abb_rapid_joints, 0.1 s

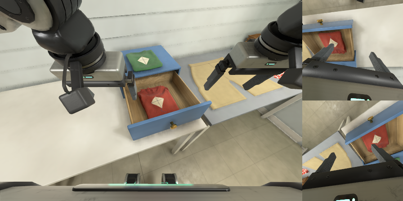R joints 122 66 -99 134 103 -91 67, 337 -228 1102, 21 0 -98, -1 100 0, 110. L joints 104 38 -76 135 102 -100 99, 298 107 1101, 21 0 -98, -1 100 0, 110. Torso joints 442. Base. Head 0 52. Camera 116 0 1308, 62 0 -78, 0 -100 0
T_ROB_R: MoveAbsJ [122.3,66.0,-98.8,133.7,102.8,-91.4,66.7], vmax, fine, tool0;
T_ROB_R: g_MoveTo 110.0;
T_ROB_L: MoveAbsJ [104.1,38.0,-76.1,135.5,101.9,-99.5,98.9], vmax, fine, tool0;
T_ROB_L: g_MoveTo 110.0;
Set_torso [441.9];
Set_base [0.0,0.0,0.0];
Set_head [0.1,51.6];

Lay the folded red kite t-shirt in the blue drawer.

Stop;
